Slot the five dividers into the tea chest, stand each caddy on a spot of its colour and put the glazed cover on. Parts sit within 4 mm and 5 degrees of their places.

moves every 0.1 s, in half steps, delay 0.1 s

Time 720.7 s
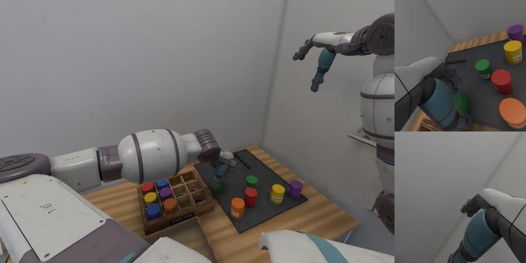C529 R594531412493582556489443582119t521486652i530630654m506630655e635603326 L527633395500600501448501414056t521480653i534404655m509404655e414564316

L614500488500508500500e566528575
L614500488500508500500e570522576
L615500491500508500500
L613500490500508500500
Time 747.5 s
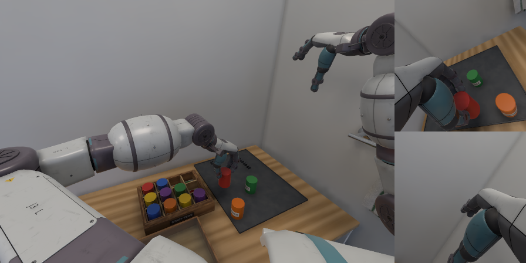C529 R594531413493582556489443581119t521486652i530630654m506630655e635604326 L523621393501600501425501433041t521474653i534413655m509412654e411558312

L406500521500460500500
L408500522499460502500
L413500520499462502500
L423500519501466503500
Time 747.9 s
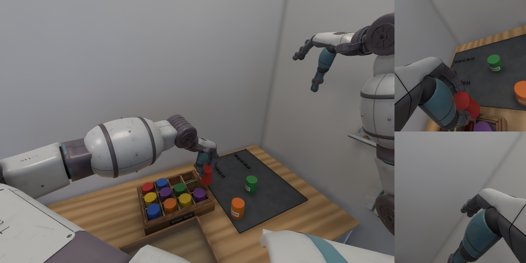C529 R594531412493582556489443581119t521486652i530630654m506630655e635604326 L504621397501600501447501415041t521474653i534413655m509412654e405556300

L439502514502474501500
L460504510502482501500
L476504505500490500500
hold
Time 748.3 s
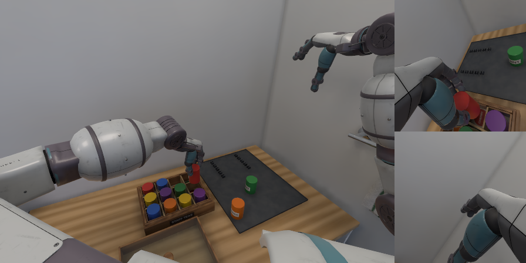C529 R594531412493582556489443581119t521486652i530630654m506630655e635604326 L493621400500600501462501407041t521474653i534413655m509412654e402554294

Lt503483497
L502500501501500503500
hold
hold
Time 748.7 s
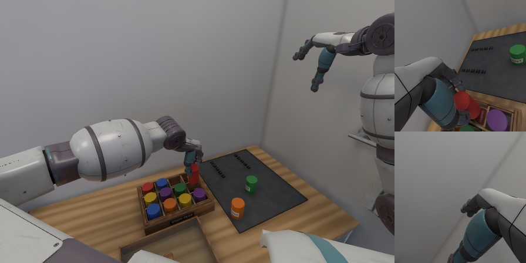C529 R594531413493582556489443582119t521486652i530630654m506630655e635604326 L493622400500600501463501407042t522474653i534413655m509412654e402554294

L500520500
L498542499
L498564499
L500570500t501487498i499507499m500505499
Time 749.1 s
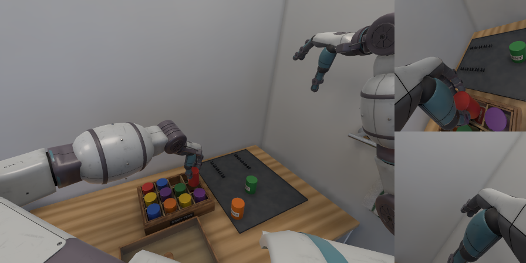C529 R594531412493582556489443581119t521486652i530630654m506630655e635604326 L492627400499600501463501407042t522474653i534413655m509412654e403555295

L500570500t500496500i500502500m500502500
L501560498t500501500i500499500m500500499
L499544497m500499500
L500528500i500499500
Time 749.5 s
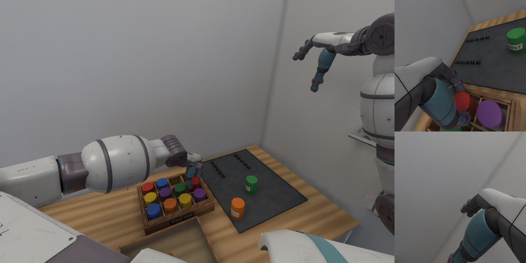C529 R594531413493582556489443582119t521486652i530630654m506630655e635604326 L493640400499600501463501407045t522476653i534411655m509411654e403557297

L500514500t500501500i500499500m500499500
Lt500503500i500497500m500497500
Lt500506500i500494500m500494500
Lt500504500
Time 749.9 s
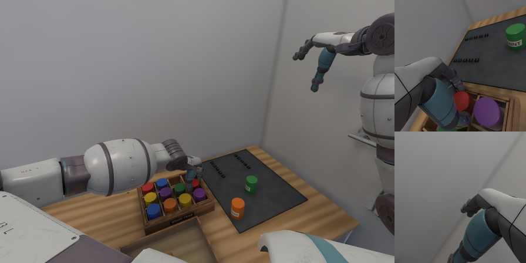C529 R594531413493582556489443582119t521486652i530630654m506630655e635604326 L493643400499600501463501407049t522478653i534409655m509408655e404558297

Lt500501500
L499490502t500499500
L499472502
L504460497i499499500m500499500
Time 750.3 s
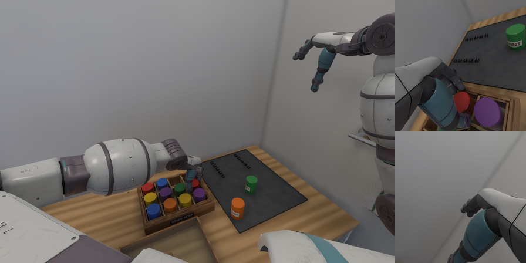C529 R594531413493582556489443582119t521486652i530630654m506630655e635604326 L492642400499600501463501407055t522480653i534405655m509404655e404557297

L511458492
L529468482500506500500
L552478469500512500500
L573492456500516500500
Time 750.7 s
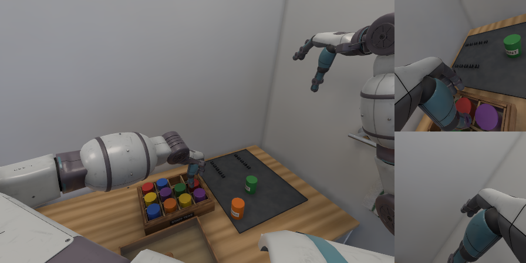C529 R594531412493582556489443581119t521486652i530630654m506630655e635604326 L496634398499600502461501408056t522480653i533404655m509404655e403556296

L587498448500520500500
L591500443498522499500e514506533
L592500441498522499500
L594498442498520499500
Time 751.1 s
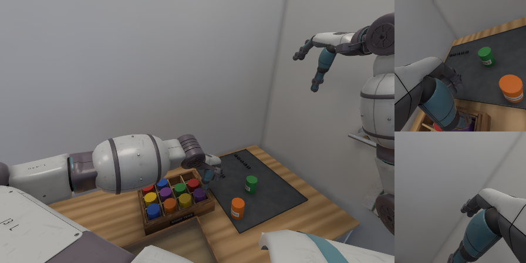C529 R594531413493582556489443582119t521486652i530630654m506630655e635604326 L513634388499600501449501414056t522480653i533404655m509404655e405558301

L592502442498520499500
L583502450498518499500
L570506457500516500500
L553510467500512500500
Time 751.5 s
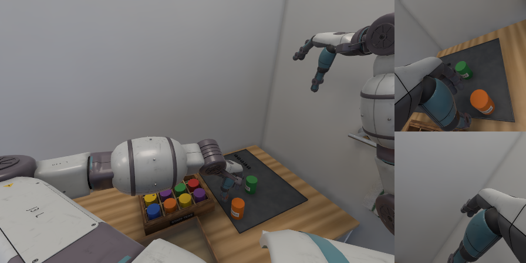C529 R594531413493582556489443582119t521486652i530630654m506630655e635604326 L531634377500600501438501422056t522480653i533404655m509403655e410561309

L532514479499508497500
L515514490
hold
L500504500500500500500
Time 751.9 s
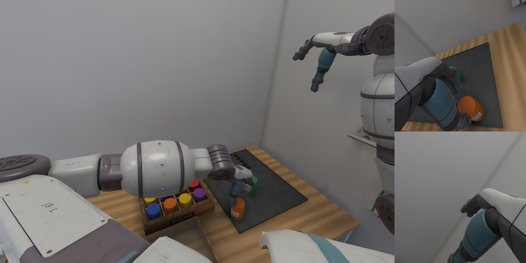C529 R594531413493582556489443582119t521486652i530630654m506630655e635603326 L537636373500600501434501425056t522480653i533404655m509403655e412563313

hold
L500500500
L500502500
L500518500
L500534500t500498500i500502500m500502500
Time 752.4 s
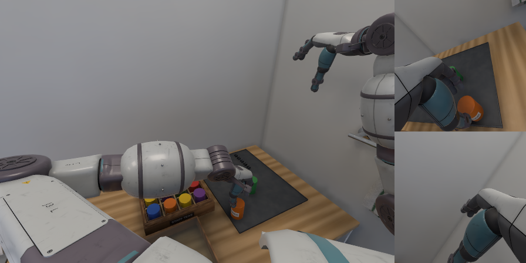C529 R594531413493582556489443581119t521486652i530630654m506630655e635604326 L537637373500600501434501425056t522480653i533404655m509403655e412563313

L500540500t500495500i500506500m500505500
L500534500t500495500m500505500e505502507
L498522499t500495500i500506500m500505500e504500505
L500508500t500496500i500506500m500505500
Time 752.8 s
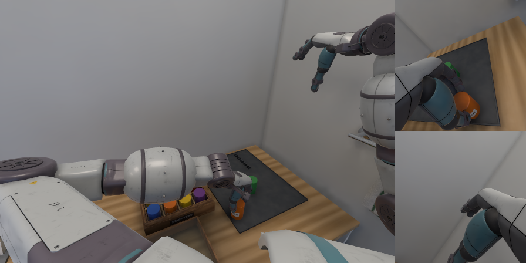C529 R594531413493582556489443582119t521486652i530630654m506630655e635604326 L537644373500600501434501425046t522476653i533409655m509408655e413565314

Lt500501500i500502500m500505500
Lt500497499i500502499m500502499
Lt501489498i500505499m500503499
L500502500t501482497i499507499m500505498
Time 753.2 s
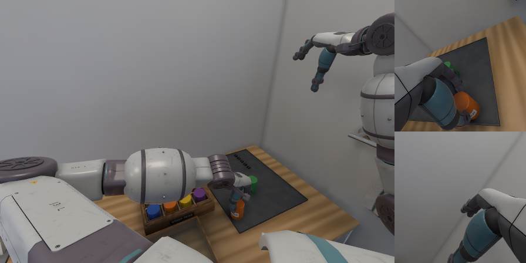C529 R594531412493582556489443581119t521486652i530630654m506630655e635604326 L537644373500600501434501425044t522476653i534412655m509411655e413565314

Lt501483497m499507498
Lt501483497i499509498m499508498
L500500500
L499488502
L499468502m500508498
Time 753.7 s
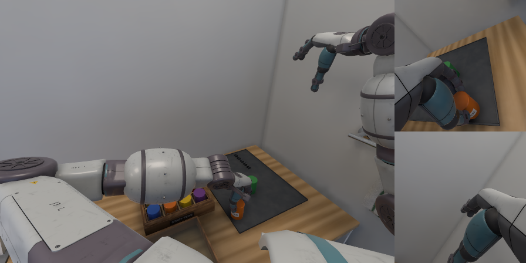C529 R594531412493582556489443581119t521486652i530630654m506630655e635604326 L537644373500600501434501425041t522474653i534412655m508411654e413565314

L489440508500498500500
L474418513500496500500
L451412526499492502500
L433422538500490500500
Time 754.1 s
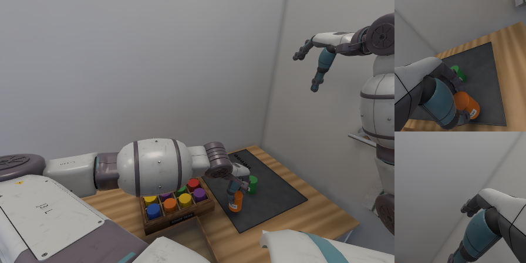C529 R594531413493582556489443581119t521486652i530630654m506630655e635604326 L533632375500600501436501424041t522474653i534412655m509411654e411562312

L415444549500488500500
L403466556500486500500
L397480557500484500500
L395490556500484500500
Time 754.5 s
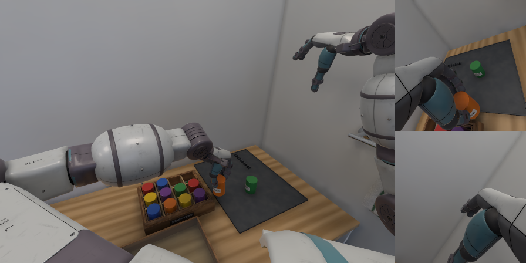C529 R594531413493582556489443581119t521486652i530630654m506630655e635604326 L516622384500600501442501418041t522474653i534412655m509411654e406556301

L397496557500484500500
L397500557499484502500
L396500559499484502500
L397498557502484501500
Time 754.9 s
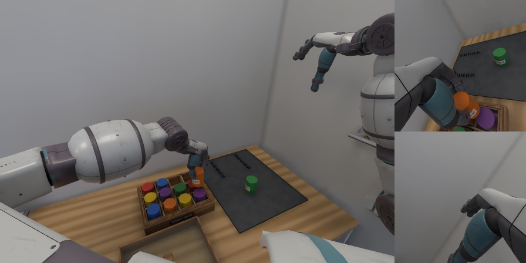C529 R594531412493582556489443581119t521486652i530630654m506630655e635604326 L495621395500600500452500412041t522474653i534412655m509411654e402554293

L405500552502484501500
L417502546502486501500
L435502535500490500500
L454502525502492501500
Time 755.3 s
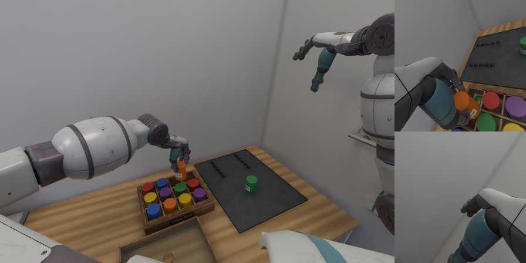C529 R594531412493582556489443581119t521486652i530630654m506630655e635604326 L477621405500600501461501408041t522474653i534412655m509411654e401552289

L474502513
L490502506
hold
hold
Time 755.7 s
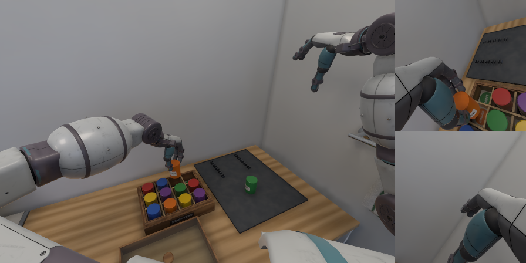C529 R594531413493582556489443581119t521486652i530630654m506630655e635604326 L472621408500600501463501407041t522474653i534412655m509411654e400552288

hold
L503522499
L503544499499500502500
L501564498
L500570500t501487498i499507499m500506499
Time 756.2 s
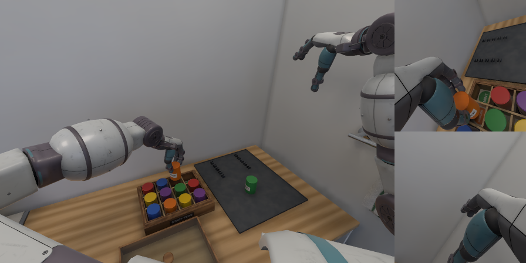C529 R594531412493582556489443581119t521486652i530630654m506630655e635604326 L472626408499600501463501407041t522474653i534412655m509411654e401552289

L499570497t500496500i500502500m500502500
L501562498t500501500i500499500m500499500
L500542500
L500530500i500499500
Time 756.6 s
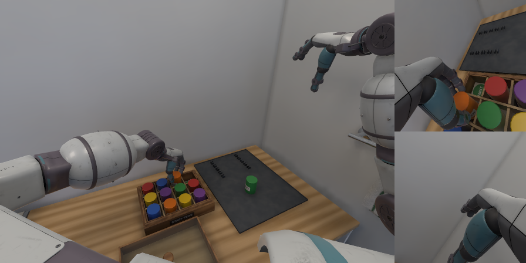C529 R594531413493582556489443582119t521486652i530630654m506630655e635604326 L472639408499600501463500407044t521475654i534412655m509411655e401554292

Lt500501500i500499500m500499500
L500504500t500503500i500497500m500497500
L500500500t500506500i500494500m500494500
Lt500504500
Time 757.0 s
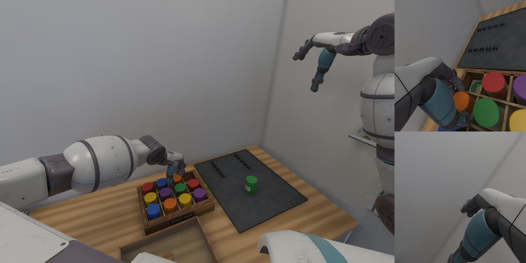C529 R594531413493582556489443581119t521486652i530630654m506630655e635604326 L472643408499600501463501407047t521477653i534410655m509409655e402555292

Lt500501500
L500490500
L500472500
L507458499i500499500
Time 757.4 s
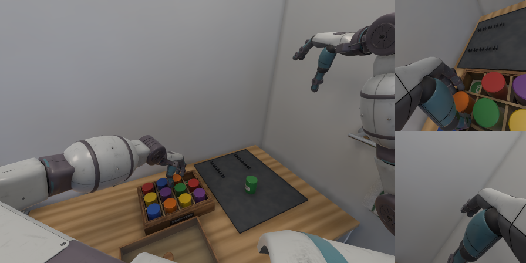C529 R594531413493582556489443582119t521486652i530630654m506630655e635604326 L472642408499600501463501407056t521480653i534405655m509404655e402555292

L521456500500502500500
L547466499
L580482496500506500500
L605494497500508500500
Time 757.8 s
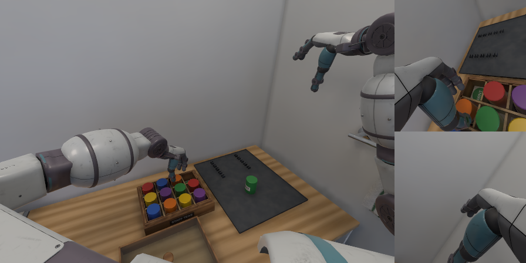C529 R594531412493582556489443581119t521486652i530630654m506630655e635604326 L476634408499600501462501407056t521480653i534404655m509404655e402554292

L619498496500510500500
L620500494500508500500
L622500495500508500500e535524568
L620500494500508500500
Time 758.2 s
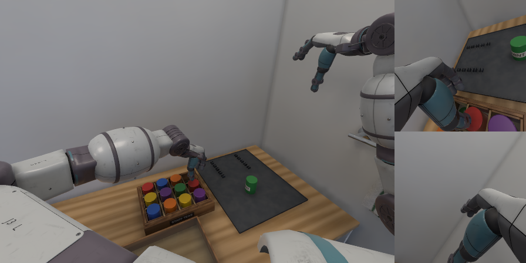C529 R594531413493582556489443582119t521486652i530630654m506630655e635604326 L498633407499600501457501410056t521480653i534404655m509404655e407560303

L622498495501510498500
L622502495498510499500
L622500495498510499500
L620500494500508500500e560530573
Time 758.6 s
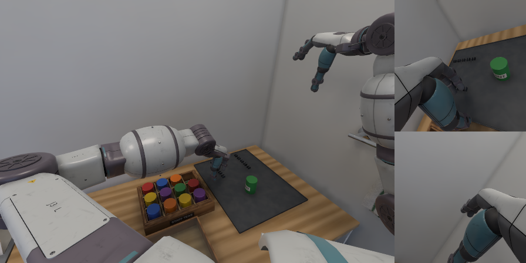C529 R594531412493582556489443582119t521486652i530630654m506630655e635604326 L522634406500600501452501412056t521480653i534404655m509404655e416565318

L620500494501508498500e564526570
L613500494501508498500e566522567
L601504495500508500500e563520560
L578510495500506500500
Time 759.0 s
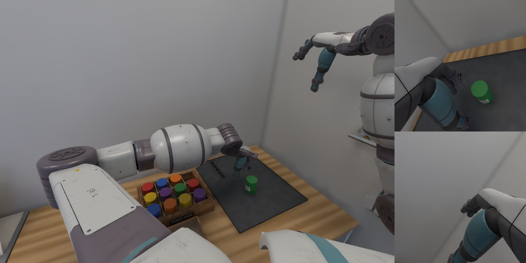C529 R594531413493582556489443582119t521486652i530630654m506630655e635603326 L546633405500600501447501415056t521480653i534404655m509404655e428571333

L549516498
L523514499501502498500
L508510498
hold
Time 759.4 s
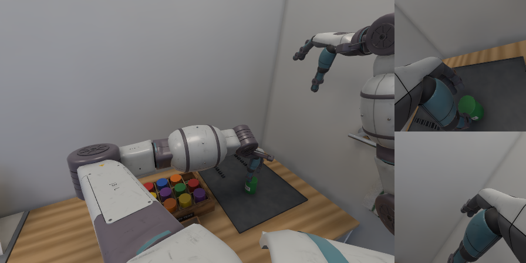C529 R594531413493582556489443582119t521486652i530630654m506630655e635604327 L558636405500600500444500417056t521480653i534404655m509404655e436574339

L500500500
hold
hold
hold
L498518499
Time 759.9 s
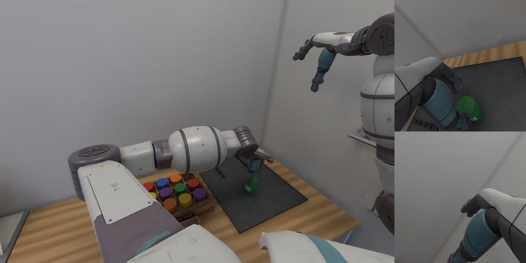C529 R594531413493582556489443582119t521486652i530630654m506630655e635604327 L558636405500600501444501417056t521480653i534404655m509404655e436574339

L497534501t500498500i500503500m500502500
L497542501t500495500i500506500m500506500
L501532503t500495500i500506500
L500522500t500495500i500506500m500506500
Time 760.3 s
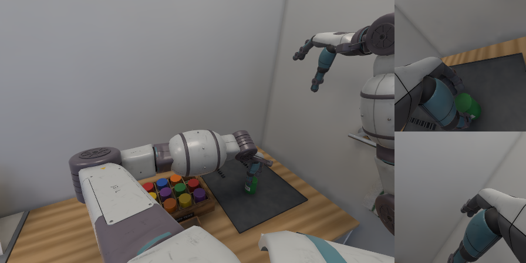C529 R594531412493582556489443582119t521486652i530630654m506630655e635604327 L558642405500600501444501417051t521478653i534407655m509406655e436577339

L500510500t500496500i500506500m500506500
Lt500500499i500502500m500501500
Lt500493499i499503499m500503499
Lt501486497i499505498m500505497
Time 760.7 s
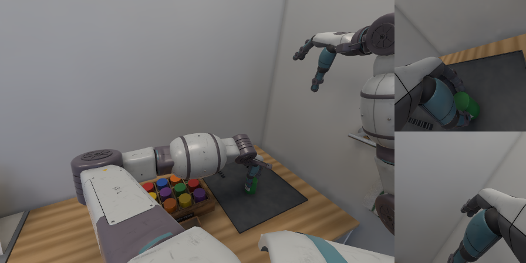C529 R594531412493582556489443581119t521486652i530630654m506630655e635604327 L558644405500600501444501417045t521476653i534412655m509411655e437578339

Lt501482497i499508498m500508497
hold
Li499509499m500508498
hold
L500488500
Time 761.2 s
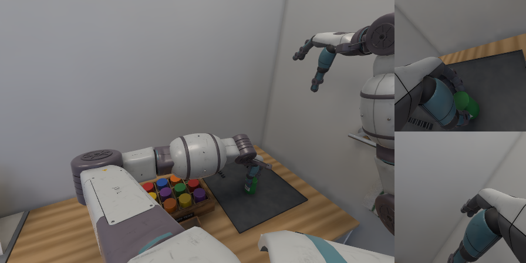C529 R594531413493582556489443582119t521486652i530630654m506630655e635604327 L558644405500600501444501417042t521474653i534412655m509411654e437578339

L497468501
L487442502502498501500e489472496
L472418505e478458490
L449412506500496500500
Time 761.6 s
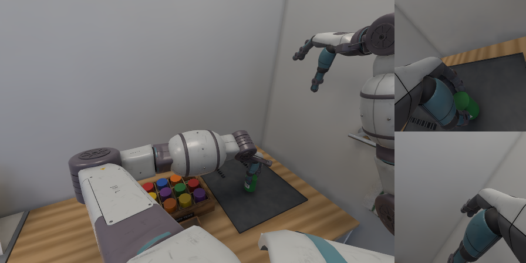C529 R594531413493582556489443582119t521486652i530630654m506630655e635604327 L557639405500600501445501417042t521474653i534412655m509411654e436576339

L423424510498494499500
L403444514498490499500
L393464516500490500500
L388480516499490502500
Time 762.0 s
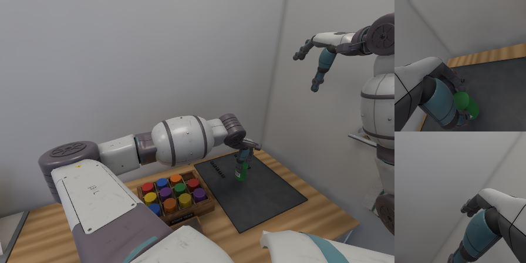C529 R594531412493582556489443581119t521486652i530630654m506630655e635604326 L543624407500600501448501415042t521474653i534412655m509411654e427568331

L386490516499490502500e443472434
L383494517499490502500e447470434
L383498517500490500500
L386500516500490500500
